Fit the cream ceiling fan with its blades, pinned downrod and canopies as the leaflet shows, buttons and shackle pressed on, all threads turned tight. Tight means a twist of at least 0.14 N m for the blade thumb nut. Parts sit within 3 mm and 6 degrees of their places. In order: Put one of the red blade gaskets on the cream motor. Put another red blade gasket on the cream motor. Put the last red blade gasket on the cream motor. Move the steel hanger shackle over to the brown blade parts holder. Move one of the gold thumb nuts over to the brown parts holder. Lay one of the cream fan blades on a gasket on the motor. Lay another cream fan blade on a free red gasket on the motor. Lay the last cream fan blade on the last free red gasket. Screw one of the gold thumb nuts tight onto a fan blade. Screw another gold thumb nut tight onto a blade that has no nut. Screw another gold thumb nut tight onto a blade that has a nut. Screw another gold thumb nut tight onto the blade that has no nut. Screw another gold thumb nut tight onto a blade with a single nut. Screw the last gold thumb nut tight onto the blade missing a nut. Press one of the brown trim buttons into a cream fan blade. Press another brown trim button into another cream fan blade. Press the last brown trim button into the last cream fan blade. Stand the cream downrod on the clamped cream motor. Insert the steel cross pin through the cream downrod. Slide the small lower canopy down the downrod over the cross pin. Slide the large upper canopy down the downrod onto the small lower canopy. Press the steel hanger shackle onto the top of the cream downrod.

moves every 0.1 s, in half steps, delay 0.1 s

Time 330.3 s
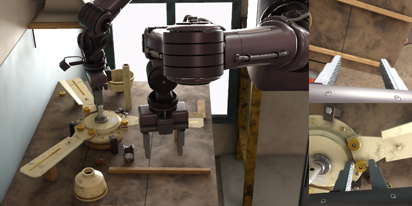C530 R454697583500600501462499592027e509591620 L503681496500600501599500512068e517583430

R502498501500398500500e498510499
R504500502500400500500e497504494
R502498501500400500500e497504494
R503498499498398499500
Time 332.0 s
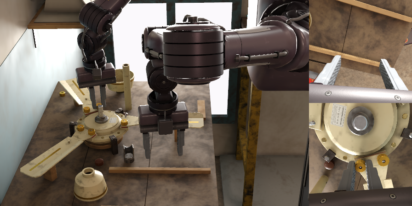C530 R454696583500600500404500473017e508588618 L503681496500600501599500512068e516582430

R502498501502600501500
R502498501500602500500
R502498501499600502500
R502498501500600500500
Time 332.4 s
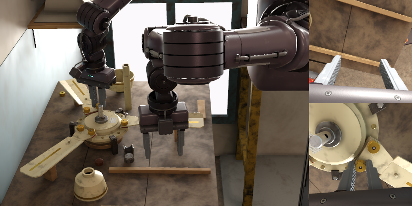C530 R454696583500600500411500545017e509594621 L503681496500600501599500512068e516582430

R502498501500602500500
R502498501502602501500
R502498501502600501500
R502498501502600501500e497506494
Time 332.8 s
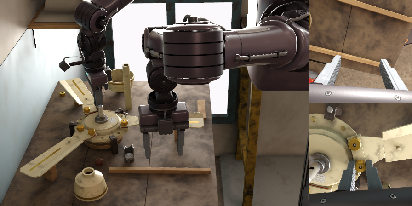C530 R454697583501600500478500597017e509600623 L503681496500600501599500512068e517582430

R502498501502600501500
R503498499502602501500e498498492
R503498499502602501500
R503498499502602501500e498498492
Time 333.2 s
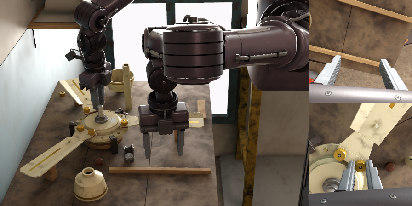C530 R454697583501600500544500590017e510601623 L503681496500600500599500512068e516583430

R503498499500600500500
R503498499500600500500e498502495
R502498501502602501500
R503498499502602501500e495500493
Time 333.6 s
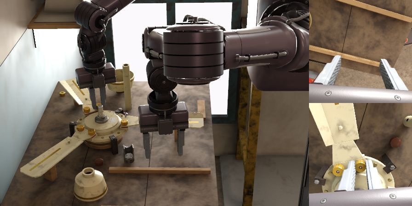C530 R454697583501600500597499524017e510601624 L503681496500600500599500512068e517583430

R503498499500602500500e495494493
R503498499500600500500e494498494
R503498499500600500500e496502495
R502498501500602500500e498500495
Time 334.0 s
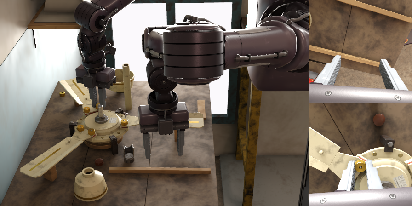C530 R454697583501600500586499449017e510601623 L503681496500600500599500512068e517583430

R502498501502602501500
R502498501502602501500e498504495
R502498501500602500500e500502496
R502498501500598500510e497496494
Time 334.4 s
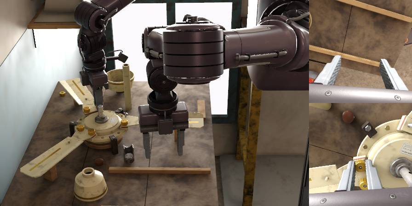C530 R454697583501600500525500403017e510601624 L503681496500600501599500512068e516582430

R502498501502582501500
R502498501502560501500
R502498501499532502500
R502498501500510500500
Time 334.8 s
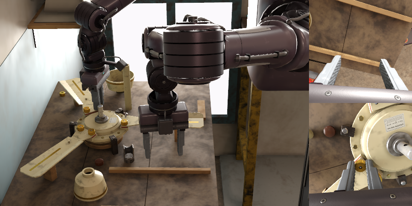C530 R454696583500600500470500405025e510602624 L503681496500600501599500512068e516582430

hold
R504498497500500500500
hold
hold
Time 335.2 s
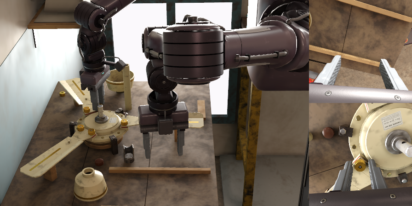C530 R454696583500600500468500405027e510602624 L503681496500600501599500512068e516582430

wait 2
R504500502
R504500502500496500500
R504498502500476500500
R502498501500452500500
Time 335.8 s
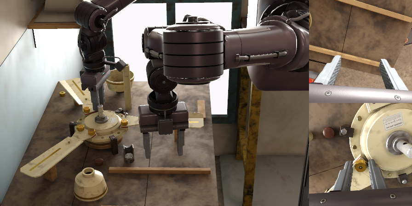C530 R454697583500600500472500404027e510602624 L503681496500600501599500512068e516582430

R502498501499426502500
R502498501499408502500e497478489
R502498501500402500500
R503498499500398500500
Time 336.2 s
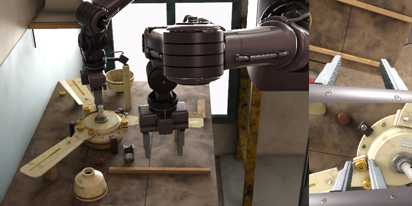C530 R454697583500600500531500405027e510599624 L503681496500600500599500512068e517583430

R503498499500398500500e493478483
R503498499500400500500
R502498501500400500500
R504500502500398500500
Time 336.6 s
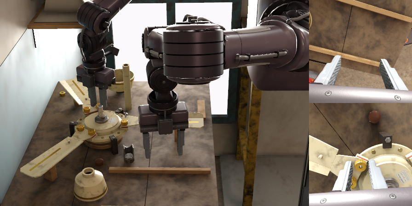C530 R454697583500600500589500454027e509594621 L503681496500600501599500512068e516582430

R502498501499398502500
R504498500500400500500e497504494
R502498501500400500500
R504500502500400500500e497506494
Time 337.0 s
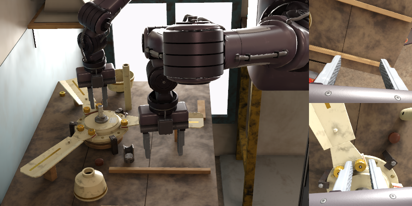C530 R454696583500600500598500521027e509591620 L503681496500600501599500512068e516582430

R502498501499398502500e500506500
R504498502500398500500e499502497
R502496501500400500500e497502494
R502498501500400500500e497502494
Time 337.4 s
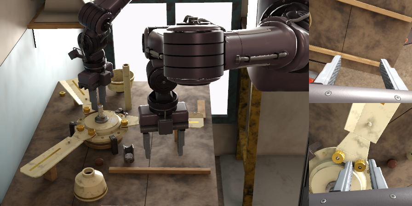C530 R454696583500600500546500589027e509591620 L503681496500600500599500512068e517583430

R502500501500398500500e497504494
R503498499500398500500e497506494
R503498499500400500500e497506496
R502500501500400500500
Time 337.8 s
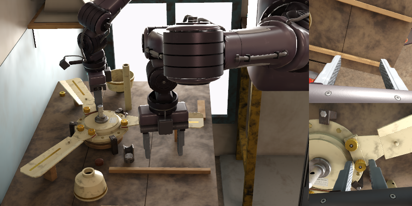C530 R454696583500600501471500596027e509591620 L503681496500600501599500512068e517583430

R502498501498398499500e499500497
R502498501498398499500e500504500
R504500502500400500500e497506496
R502498501500400500500e497504496
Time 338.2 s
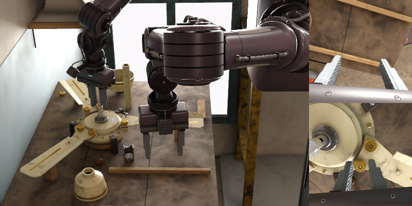C530 R454697583500600500417500556027e509591620 L503681496500600500599500512068e517583430

R504498502500398500500
R502498501500402500482
R503498499500418500500
R504498497500440500500
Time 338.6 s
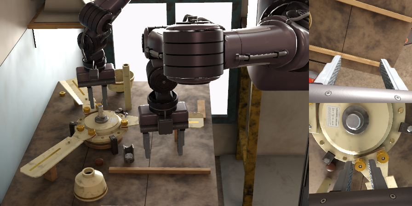C530 R454696583500600500403500475027e508589619 L503681496500600500599500512068e516582430

R503500499500468500500
hold
hold
hold
hold
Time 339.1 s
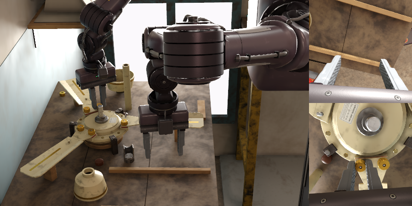C530 R454696583500600501410500455017e508587617 L503681496500600501599500512068e516582430

R504500502500524500500
R504500502500550500500
R502500501499574502500
R502500501499592502500
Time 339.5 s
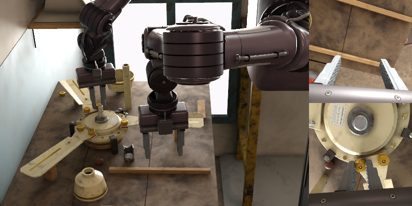C530 R454696583500600501402500480017e508588618 L502681496500600501599500512068e516582430

R502498501500600500500
R502498501500600500500
R502498501499600502500
R502498501499602502500
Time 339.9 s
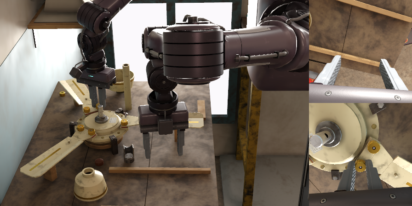C530 R454697583500600500415500553017e509594621 L503681496500600501599500512068e517582430

R502498501500602500500
R502498501500600500500
R502498501500600500500
R504498502502602501500e497510496
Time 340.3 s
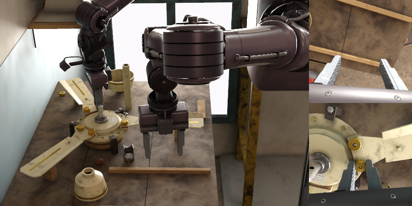C530 R454697583500600500477500597017e509599623 L503681496500600501599500512068e517582430

R504498502502602501500
R504498502500602500500e497498494 Le498498504
R504498502500600500500
R504498502502600501500e495498493
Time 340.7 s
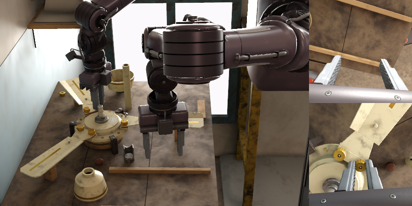C530 R454697583500600500552500585017e510601624 L503681496500600501599500512068e517582430

R502498501502602501500
R502498501500602500500e495498493
R502498501500602500500
R504498502500598500500e496498495
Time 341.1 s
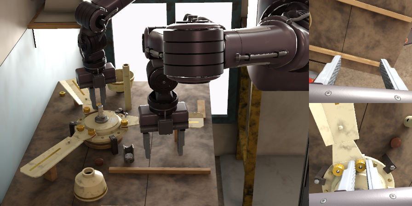C530 R454697583500600500597500524017e510601624 L503681496500600501599500512068e517582430

R502498501500474500500e495492493
hold
hold
hold
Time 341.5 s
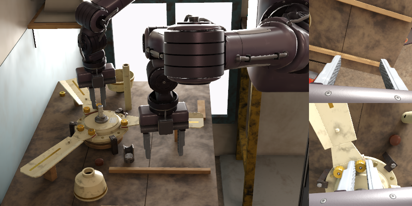C530 R454697583500600500597500526017e510600624 L503681496500600500599500512068e517583430

R503498499
R503498499500506500500
R503498499500528500500
R503498499500556500500e496506495
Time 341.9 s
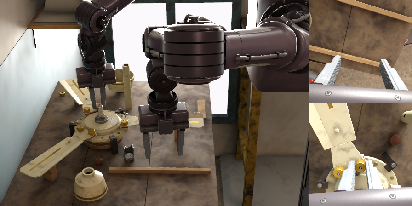C530 R454697583500600500598500521017e510600624 L503681496500600500599500512068e517582430

R503498499500498500500
hold
hold
hold
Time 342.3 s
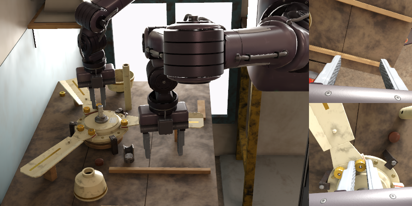C530 R454697583500600500598500518017e509600623 L503681496500600500599500512068e517582430

hold
R502498501500500500511
hold
hold
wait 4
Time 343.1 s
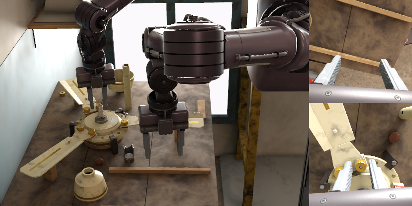C530 R454697583500600500598499518028e509600623 L503681496500600501599500512068e517582430

hold
R504500502
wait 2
R504488500
R510478499
R523472495e505478507
R540472490e508476514
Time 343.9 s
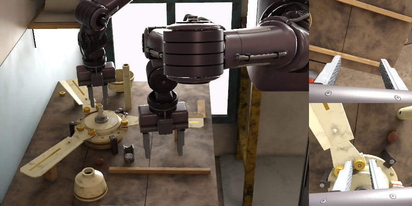C530 R454695583500600500598499518028e510599624 L502681496500600501599500512068e517582430

R568480484e518486530
R589488478e520486531
R605496478e521482529
R610496482e522486530
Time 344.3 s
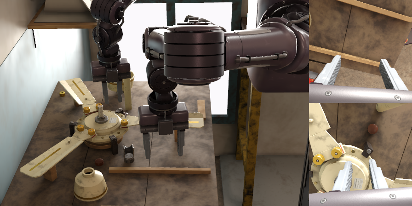C530 R468690579500600500598500518028e514594631 L503681496500600500599500512068e517583430

R600492500e530496541
R579484522e538494548
R550474550
R526468569
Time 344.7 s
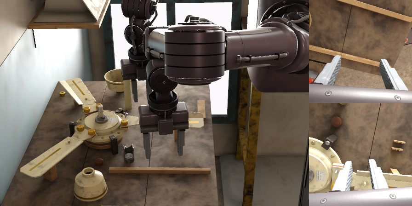C530 R489688579500600500598500518028e521592640 L503681496500600501599500512068e517583430

R513468573
R509472567500500500500e552484539
R509482546e537480524
R511490526e519488510
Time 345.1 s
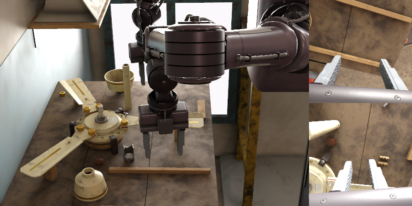C530 R493682595500600500598500518028e534589651 L503681497500600500599500512068e517582430

R508494511500500500500e511492506
hold
hold
hold
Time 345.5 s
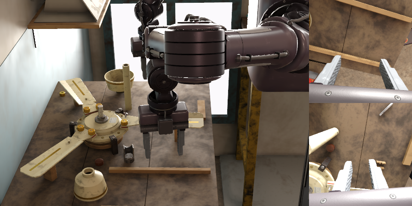C530 R494681598500600500598500518028e538587653 L503681497500600500599500512068e517582430

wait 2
L503498499
Re496504498 Le500504500
Re499510497 Le503508499
R501496498e501514498 Le505510498
Re503516499 L502496501e508514498
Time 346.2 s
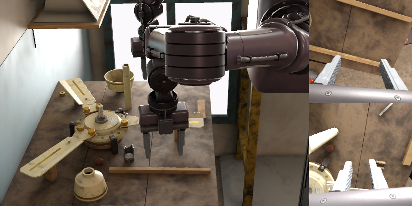C530 R494681598500600500598500518028e538588653 L503681496500600500599500512068e517583430

Re503518499 Le508518498
Re504522500 Le509520496
Re504524500 Le511520497
Re505526498 Le511524497
